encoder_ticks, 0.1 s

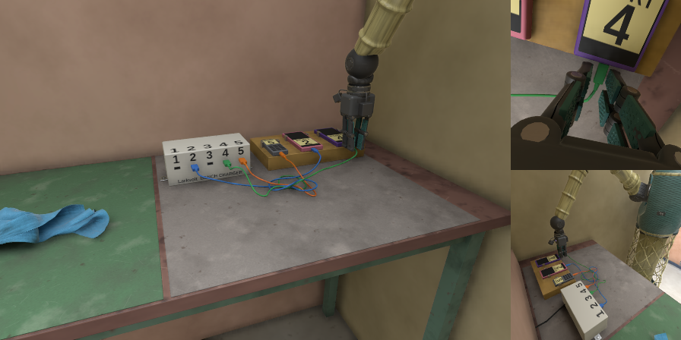R joints 128 21 -17 92 0 -33 3, 731 -559 66, -1 -2 -100, -49 -87 2, 21. Torso joints 816. Camera 333 307 394, 62 -67 -42, -74 -68 -1
3500,2287,1859,3091,2048,1671,2077,21,816

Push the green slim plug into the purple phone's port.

3523,2281,1851,3106,2046,1665,2077,20,816
